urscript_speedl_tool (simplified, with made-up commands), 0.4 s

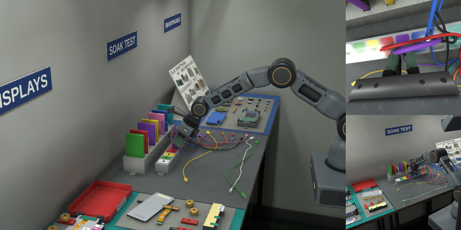R 23 733 1714, -47 87 15, 31 1 95, 13. Base. Camera 802, 0 34 94, 100 0 0

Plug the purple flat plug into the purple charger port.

speedl(in_tool([-0.018, 0.000, 0.030, 0.00, -0.03, 0.00]), a=5)
rq_move(255)
set_base([0.000, 0.000, 0.000])
